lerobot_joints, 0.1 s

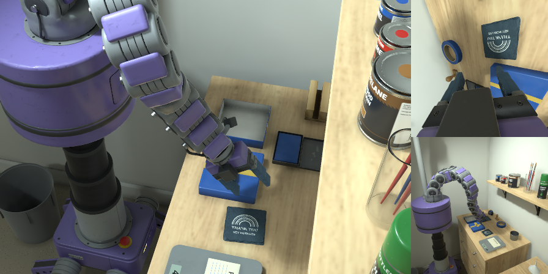R joints 10 23 30 30 -31 -11 39, 508 -127 110, 56 7 -83, -82 -12 -56, 75. Torso joints 369. Camera 604 -936 1212, -16 63 -76, 97 25 0
{"j1.pos": 10.0, "j2.pos": 23.3, "j3.pos": 30.5, "j4.pos": 30.0, "j5.pos": -31.0, "j6.pos": -10.7, "j7.pos": 39.3, "grip.pos": 80, "t1.pos": 369.5}

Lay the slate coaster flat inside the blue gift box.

{"j1.pos": 13.4, "j2.pos": 24.9, "j3.pos": 30.4, "j4.pos": 29.1, "j5.pos": -51.4, "j6.pos": -13.0, "j7.pos": 54.5, "grip.pos": 86, "t1.pos": 369.4}
